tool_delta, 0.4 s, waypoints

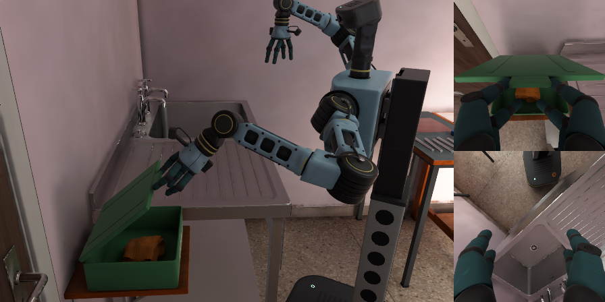R 225 273 1623, -1 100 0, -64 -1 -77, 112, tips 19 -66 131, 19 66 131, -19 66 131, -19 -66 131. L -151 453 838, -71 70 -3, -4 1 100, 55, tips 19 37 131, 19 -35 131, -19 -20 130, -19 20 130. Base. Camera 683, 0 40 92, 100 -1 0

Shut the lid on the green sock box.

R500500500t500500500i500500500m500500500r500500500 L399500527499493500485t500493499i500509499m500500500r500500500 B500500500
